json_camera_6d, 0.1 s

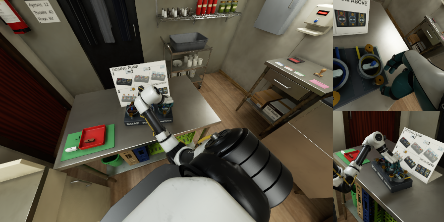R -13 -19 720, 0 64 77, 65 -59 49, 37, tips 14 21 124, 24 72 125, 7 73 125, -10 40 66, -21 39 59. Base. Head -40 50. Camera 683, 0 -64 -77
{"arm": {"position": [-0.013, -0.019, 0.720], "rotation": [-0.763, -0.493, 0.418, 0.646, -0.586, 0.489], "gripper": 0.037, "thumb": [0.014, 0.021, 0.124], "index": [0.024, 0.072, 0.125], "middle": [0.007, 0.073, 0.125], "ring": [-0.010, 0.040, 0.066], "little": [-0.021, 0.039, 0.059]}, "base": [0.000, 0.000, 0.000], "head": [-0.698, 0.872]}

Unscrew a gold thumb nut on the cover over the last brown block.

{"arm": {"position": [-0.011, -0.018, 0.719], "rotation": [-0.763, -0.494, 0.416, 0.646, -0.585, 0.490], "gripper": 0.037, "thumb": [0.015, 0.021, 0.124], "index": [0.024, 0.072, 0.125], "middle": [0.006, 0.073, 0.125], "ring": [-0.010, 0.040, 0.066], "little": [-0.021, 0.039, 0.059]}, "base": [0.004, 0.004, 0.019], "head": [-0.697, 0.872]}
